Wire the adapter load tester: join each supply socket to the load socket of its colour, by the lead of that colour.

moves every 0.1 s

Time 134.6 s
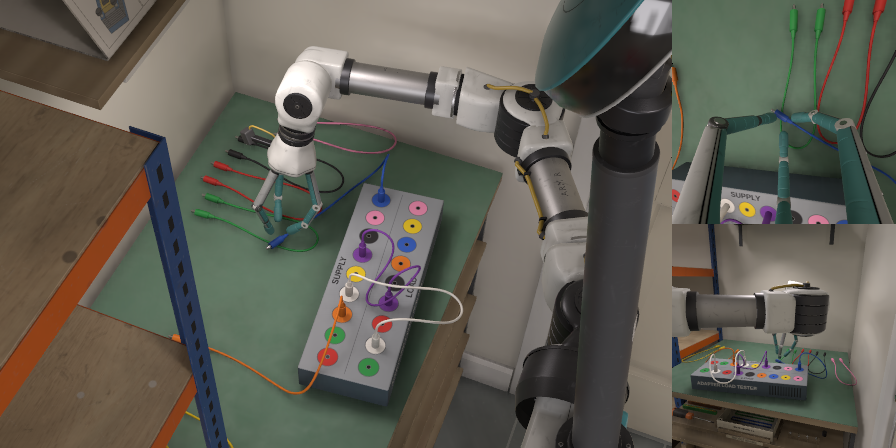C552 R467858529483597485574523563026t500480699i517510700m483509699e568790526

hold
R501512496500502500500
R501524494500503500500e502505500
R501528494
R500520496
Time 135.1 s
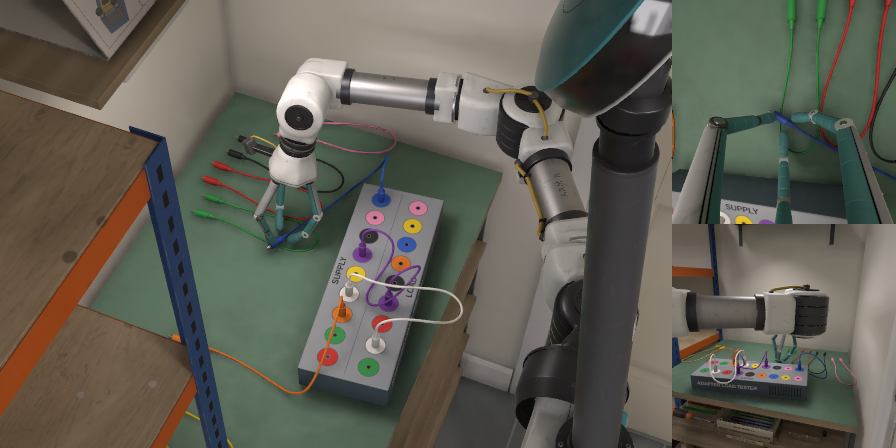C552 R467865527483597485575523562026t500480699i517510700m483509699e569791526

R498510496500501501500
R497507496500500501500t500501500
R498506497499500501500
R499504498499500501500t500501501
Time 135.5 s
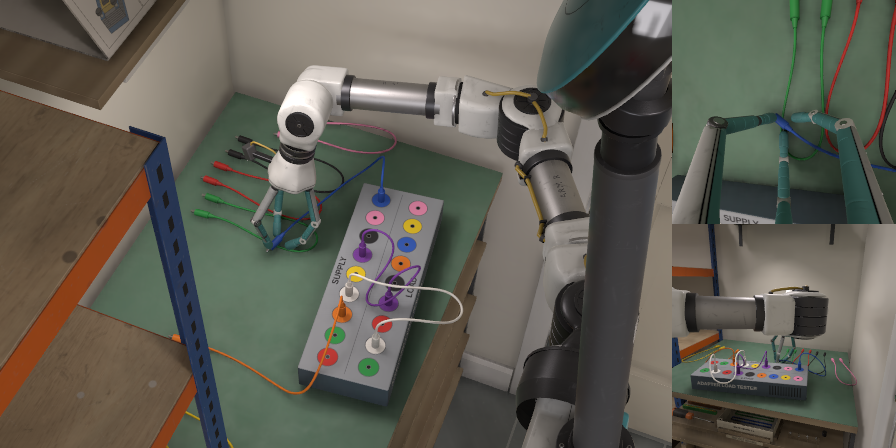C552 R466866526481597485575525561026t500481699i517510700m483510699e569792526

R500505499498500502500
R500505499497500503500t500498501i498498500m502499500
R500506498496500505500t500501500i496497499m504498499
R499506497495500507500t500506499i491494497m509495498
